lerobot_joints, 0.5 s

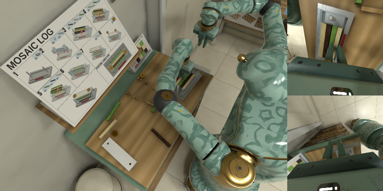R joints 120 70 -95 119 -121 118 -76, 446 -331 142, 0 -1 -100, -100 10 0, 16. L joints 109 -13 -95 69 135 -106 19, 459 -134 81, -9 1 -100, 99 -9 -9, 12. Torso joints 208. Base. Camera 248 451 972, 32 -38 -87, -84 -54 -7
{"right_j1.pos": 119.6, "right_j2.pos": 70.5, "right_j3.pos": -95.1, "right_j4.pos": 119.3, "right_j5.pos": -121.4, "right_j6.pos": 118.5, "right_j7.pos": -75.5, "right_grip.pos": 15, "left_j1.pos": 108.7, "left_j2.pos": -12.8, "left_j3.pos": -94.9, "left_j4.pos": 69.0, "left_j5.pos": 134.5, "left_j6.pos": -105.7, "left_j7.pos": 19.1, "left_grip.pos": 11, "t1.pos": 208.4, "forward.pos": 0.0, "left.pos": 0.0, "turn_left.pos": 0.0}

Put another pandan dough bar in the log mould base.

{"right_j1.pos": 119.5, "right_j2.pos": 70.4, "right_j3.pos": -95.1, "right_j4.pos": 119.4, "right_j5.pos": -121.5, "right_j6.pos": 118.3, "right_j7.pos": -75.4, "right_grip.pos": 15, "left_j1.pos": 111.4, "left_j2.pos": -10.4, "left_j3.pos": -94.7, "left_j4.pos": 73.1, "left_j5.pos": 134.5, "left_j6.pos": -103.3, "left_j7.pos": 19.5, "left_grip.pos": 15, "t1.pos": 209.4, "forward.pos": 0.0, "left.pos": -0.1, "turn_left.pos": 0.0}
